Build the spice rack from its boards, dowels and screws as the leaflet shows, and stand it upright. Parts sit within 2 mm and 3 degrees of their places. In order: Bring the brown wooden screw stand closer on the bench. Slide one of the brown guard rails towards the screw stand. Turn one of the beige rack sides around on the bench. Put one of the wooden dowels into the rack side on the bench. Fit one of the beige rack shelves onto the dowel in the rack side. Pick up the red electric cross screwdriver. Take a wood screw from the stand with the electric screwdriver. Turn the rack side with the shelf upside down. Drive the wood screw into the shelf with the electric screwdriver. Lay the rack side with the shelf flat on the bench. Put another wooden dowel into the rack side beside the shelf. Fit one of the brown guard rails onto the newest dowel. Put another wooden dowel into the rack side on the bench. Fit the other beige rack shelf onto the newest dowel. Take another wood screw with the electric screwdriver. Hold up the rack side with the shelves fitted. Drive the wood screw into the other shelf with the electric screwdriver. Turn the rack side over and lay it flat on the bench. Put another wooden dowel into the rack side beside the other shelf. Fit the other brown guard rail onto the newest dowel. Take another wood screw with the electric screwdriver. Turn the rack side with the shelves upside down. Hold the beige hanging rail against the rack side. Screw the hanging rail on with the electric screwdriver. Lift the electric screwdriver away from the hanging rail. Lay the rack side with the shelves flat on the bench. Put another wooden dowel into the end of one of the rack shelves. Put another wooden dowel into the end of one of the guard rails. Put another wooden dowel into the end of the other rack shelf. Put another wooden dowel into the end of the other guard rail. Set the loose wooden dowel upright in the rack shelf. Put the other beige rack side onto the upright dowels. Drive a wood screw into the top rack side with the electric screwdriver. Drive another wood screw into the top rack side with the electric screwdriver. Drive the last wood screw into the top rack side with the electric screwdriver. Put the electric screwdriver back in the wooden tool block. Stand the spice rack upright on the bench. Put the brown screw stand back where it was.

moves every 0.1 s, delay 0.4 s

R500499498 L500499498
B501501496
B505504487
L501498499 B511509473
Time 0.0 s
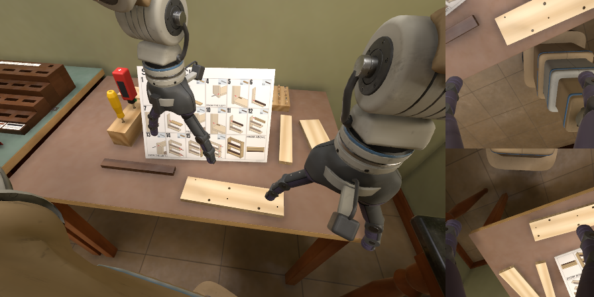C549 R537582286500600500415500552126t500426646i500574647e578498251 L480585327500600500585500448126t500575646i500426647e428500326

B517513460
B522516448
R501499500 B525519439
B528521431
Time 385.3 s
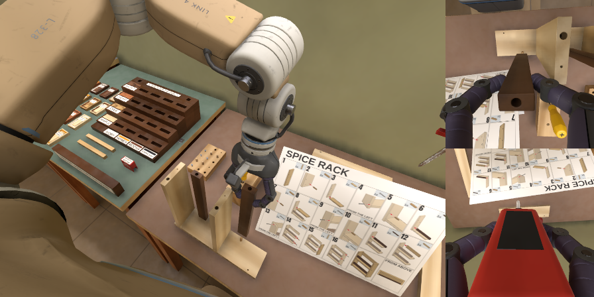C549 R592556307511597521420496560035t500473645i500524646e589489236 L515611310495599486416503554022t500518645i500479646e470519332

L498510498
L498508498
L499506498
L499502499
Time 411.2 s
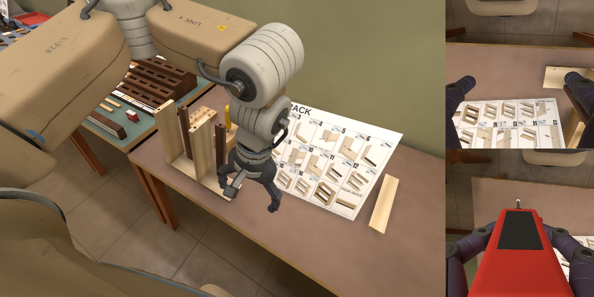C549 R597585265500600500414500552035t500473645i500524646e622509219 L515612313500600501411500545100t500559646i500442646e470528335

L497527522505474500500
L497528522505473500500
L497528522505474501500
L497528521505474501500
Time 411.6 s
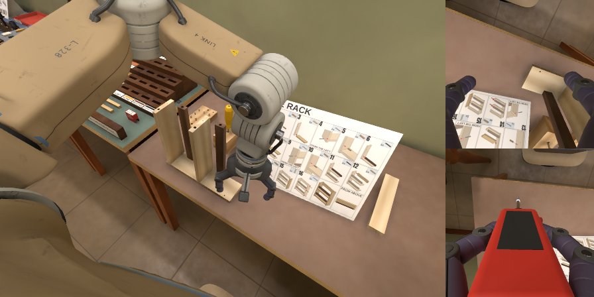C549 R597586265500600500414500552035t500473645i500524646e622509219 L515625322496600507400496509100t500558646i500442646e474530334

L498527521506474500500
L498527522506474500500
L498527522505474501500
L497527521505475501500
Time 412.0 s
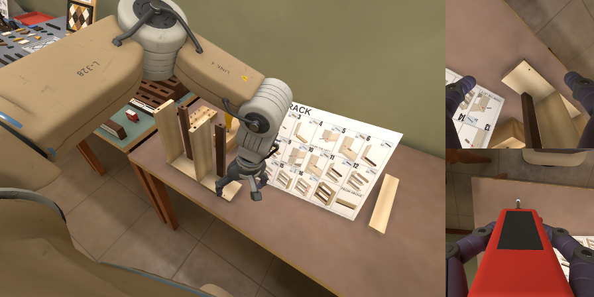C549 R597586265500600500414500552035t500473645i500524646e622509219 L514637332491599511405495469100t500558646i500442646e477540333

L498523518505478500500
L498518514504483500500
L498511509503489500500
L498505505502494499500
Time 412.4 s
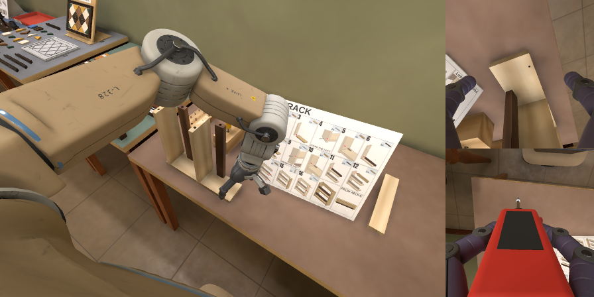C549 R597586264500600500414500552035t500473645i500524646e622509219 L513650342484598513425497434100t500558646i500442646e481552330

L499501501501498499500
hold
hold
L497507500
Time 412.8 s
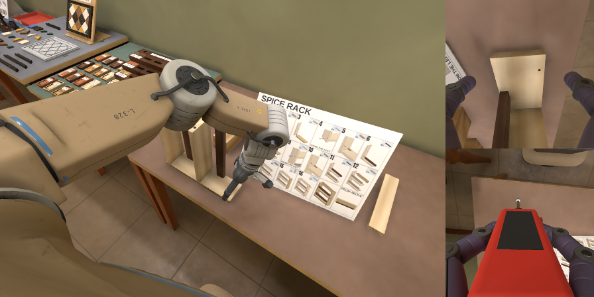C549 R597586264500600500414500552035t500473645i500524646e622509218 L513657348480597514442500419100t500558646i500442646e484558326

L495515501
L494519501
L494519501
L494516501500501500500
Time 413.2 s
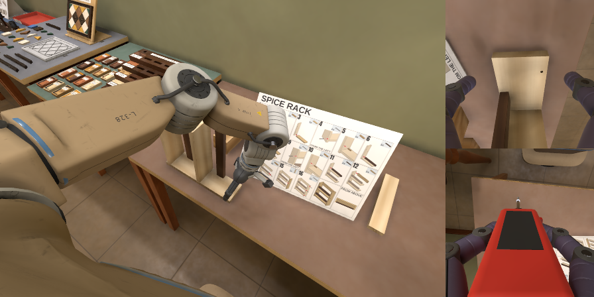C549 R597586264500600500414500552035t500473645i500524646e622509219 L513658348480597514442500418100t500558646i500442646e485559326

L495513501
hold
L498501500
hold
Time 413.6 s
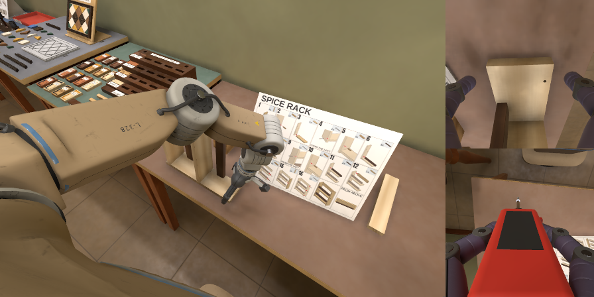C549 R597586264500600500414500552035t500473645i500524646e622509219 L511666349480597514442500418100t500558646i500442646e486566323

hold
hold
hold
hold
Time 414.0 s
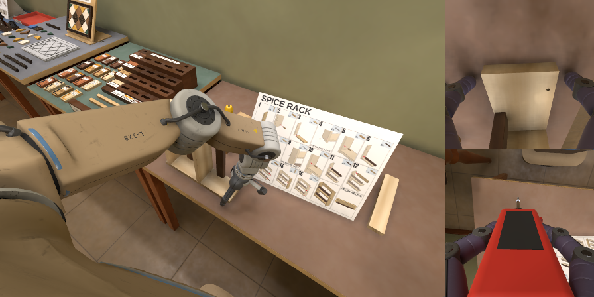C549 R597586264500600500414500552035t500473645i500524646e622509219 L511669349480597514442500419100t500558646i500442646e486567322

L497498498
hold
hold
hold
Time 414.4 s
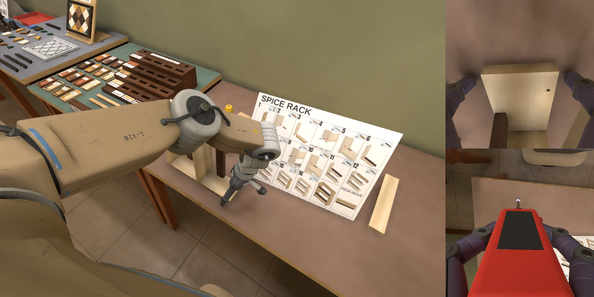C549 R597586264500600500414500552035t500473645i500524646e622509219 L511669349480597514442500419100t500558646i500442646e486567322

Lt500495500i500506500
hold
Li500506500
Lt500498500i500506500
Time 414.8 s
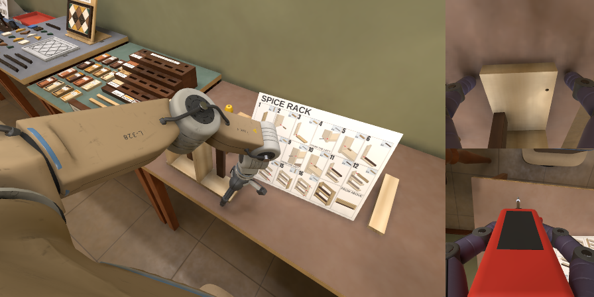C549 R597586264500600500414500552035t500473645i500524646e622509219 L510669349480597514442500419100t500558646i500442646e486567322

Li500506500
Lt500503500i500506500
Li500506500
Li500506500
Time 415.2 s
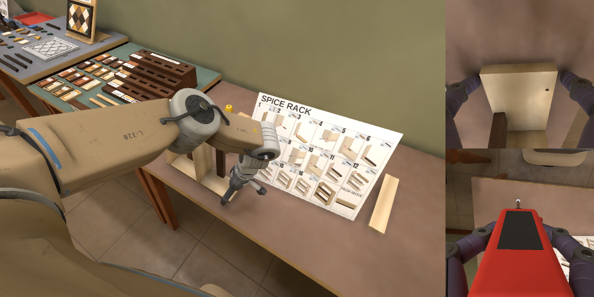C549 R597586264500600500414500552035t500473645i500524646e622509219 L510669349480597514442500419089t500554646i500448646e485567322

Lt500494500i500506500
Lt500479500i500526497
Lt500463495i500546487
Lt500455489i500558474
Li500557475
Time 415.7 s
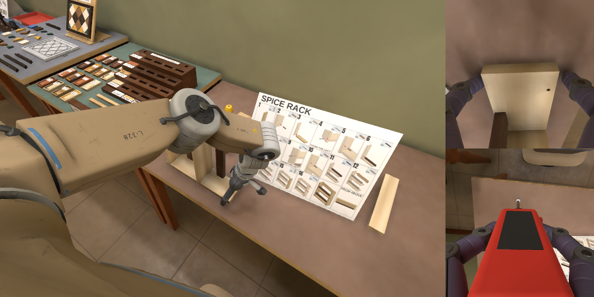C549 R597586264500600500414500552035t500473645i500524646e622509219 L510669349480597514442500419085t500556646i500455646e485567322

Lt500453486i500560471
hold
Lt500454487
hold
L499496499499500499500
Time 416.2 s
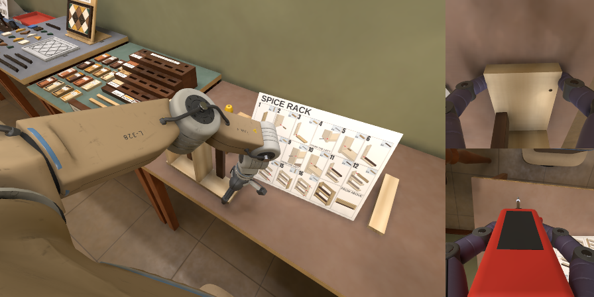C549 R597586264500600500414500552035t500473645i500524646e622509219 L510669349480597514442500419072t500547646i500458646e485567322

L501491497
L505485494498500497500
L510479491497500495500
L514472488496500494500
L519464485494500492500
L523458483493499490500
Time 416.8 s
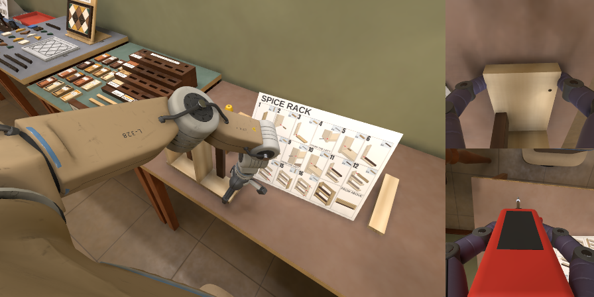C549 R597586264500600500414500552035t500473645i500524646e622509218 L511668348481597513442500419072t500547646i500458646e484565324

L526454482492499489500
L528452480491499488500
L530451479491499487500
L530454479491499487500e494480505
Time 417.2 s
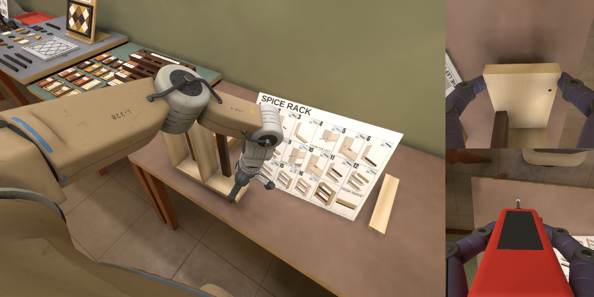C549 R597586264500600500414500552035t500473645i500524646e622509218 L519655343492599506442500419072t500547646i500458646e479556330

L531455479491500487500
L532456478491500487500
L534458477491500486500
L531464478491500487500
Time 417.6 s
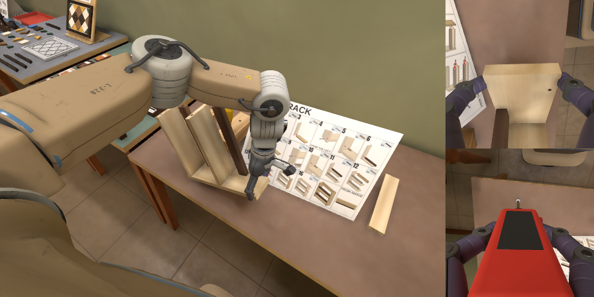C549 R597586264500600500414500552035t500473645i500524646e622509218 L532636334510599493443500418072t500547646i500458646e475546334

L527470481492499488500
L521477484494499490500
L515484488496500493500
L505489494498500496500
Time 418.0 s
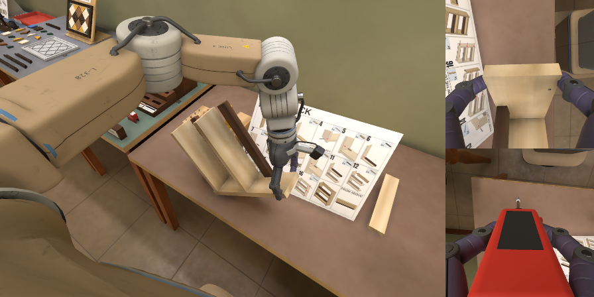C549 R597586264500600500414500552035t500473645i500524646e622509218 L547618325529594480443500418072t500547646i500458646e473542335

L495491501499500498500
L484491509
L476489515e480491508
L469488519
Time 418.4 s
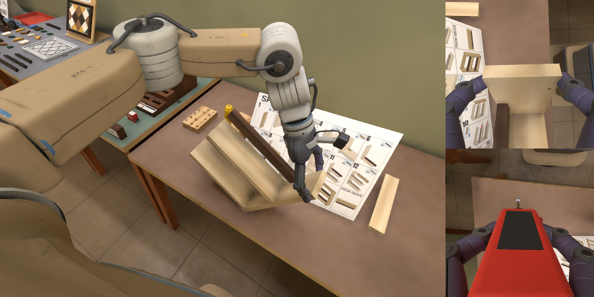C549 R597586264500600500414500552035t500473645i500524646e622509218 L556610319540587472443500418072t500547646i500458646e473543335

L466489520
L464491522
L464493522
L465496521
